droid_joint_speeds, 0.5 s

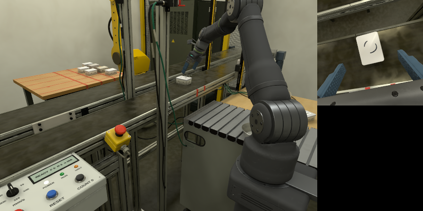R joints 42 49 57 21 57 -53, 621 -442 231, 44 2 -90, 4 -100 0, 110. Camera -93 631 561, 61 -68 -41, -75 -67 0

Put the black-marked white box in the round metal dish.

[-0.01, 0.03, -0.03, -0.01, 0.01, 0.02, 0.00]
